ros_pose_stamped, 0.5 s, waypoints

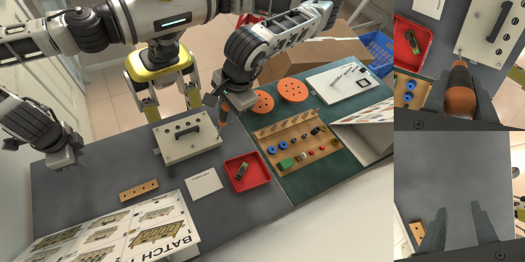R 291 -391 912, 0 0 -100, -100 8 0, 32. L 393 19 1008, 0 1 -100, -100 -5 0, 29. Base. Camera 607 -212 1451, -40 26 -88, 48 88 5
right_pose: {position: {x: 0.2912, y: -0.3913, z: 0.9122}, orientation: {x: 0.677, y: -0.736, z: 0.001, w: 0.001}}
right_gripper: {position: 0.0324}
left_pose: {position: {x: 0.3931, y: 0.0195, z: 1.0080}, orientation: {x: -0.724, y: 0.690, z: 0.002, w: 0.004}}
left_gripper: {position: 0.0288}
base: {forward: 0.0000, left: 0.0000, turn_left: 0.000}

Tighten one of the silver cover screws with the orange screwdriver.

right_pose: {position: {x: 0.2912, y: -0.3910, z: 0.9121}, orientation: {x: 0.677, y: -0.736, z: 0.001, w: 0.001}}
left_pose: {position: {x: 0.3913, y: 0.0180, z: 1.0085}, orientation: {x: -0.986, y: 0.166, z: 0.004, w: 0.003}}
left_gripper: {position: 0.0013}
